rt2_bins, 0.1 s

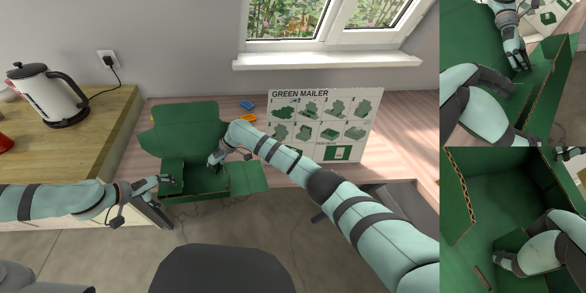R 451 46 842, 7 -4 -100, -41 91 -6, 0, tips 22 34 104, 16 41 105, 4 42 103. L 306 199 904, 1 -41 -91, -84 49 -23, 65, tips 13 -1 104, 18 -78 105, 4 -78 105. Base. Head 4 46. Camera 111 7 1406, 63 5 -78, 7 -100 -1

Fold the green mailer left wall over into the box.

0 128 128 128 128 128 128 255 128 128 128 128 128 128 128 128 128 129 130 128 131 132 116 36 128 128 128 128 128 128 127 127 127 128 128 128 128 128
